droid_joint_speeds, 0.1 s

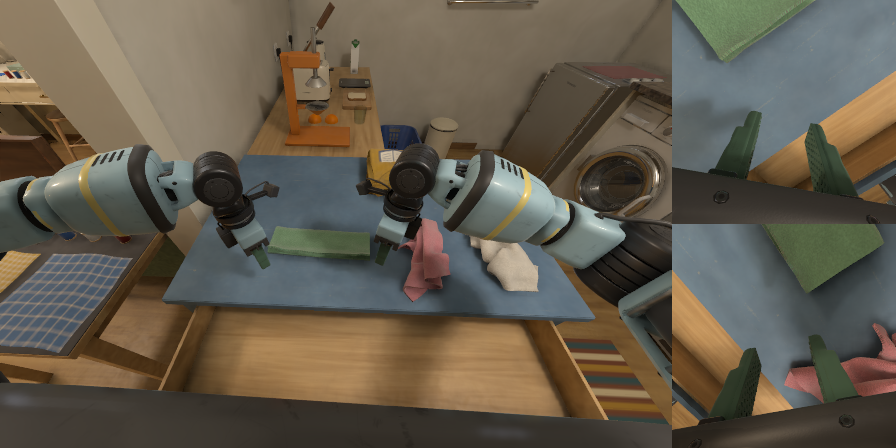R joints 98 27 -76 97 82 -94 1, 490 -89 906, -7 9 -99, 92 -39 -10, 44. L joints 110 46 -93 109 89 -81 13, 467 192 898, -4 -9 -100, -76 -65 9, 40. Torso joints 427. Base. Head 3 48. Camera 182 4 1334, 67 3 -74, 5 -100 0

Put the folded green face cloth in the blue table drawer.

[-0.06, -0.06, 0.04, -0.19, -0.06, 0.08, 0.52, 0.60, -0.04, -0.07, 0.01, -0.27, 0.04, 0.06, 0.27, 0.63, 0.003, 0.000, 0.000, 0.00, 0.00, 0.00]
